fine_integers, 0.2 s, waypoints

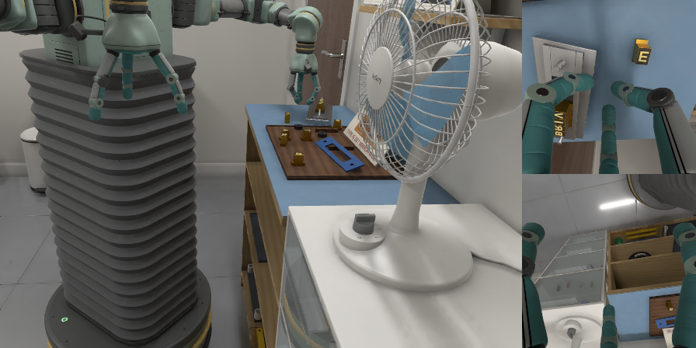R 384 -240 199, 0 0 -100, 0 100 0, 142, tips 0 -82 147, 71 41 147, -71 41 147. L 334 480 71, 0 1 -100, -41 -91 -1, 29, tips 0 11 146, 24 -14 147, -24 -14 147. Base. Camera 950 -710 391, -49 77 -41, 83 55 5
38365,-23960,19910,-1,-31396,13,14210,0,-8182,14668,7070,4081,14674,-7069,4079,14674,33408,47961,7123,-30590,6488,45,2853,0,1121,14617,2422,-1383,14665,-2383,-1410,14669,0,0,0

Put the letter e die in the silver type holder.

38397,-23943,19899,0,-31391,0,14210,0,-8180,14669,7067,4080,14675,-7068,4079,14675,31838,43723,6276,-28747,12634,-21,2888,0,1052,14691,2509,-1336,14726,-2404,-1456,14643,3,-6,1
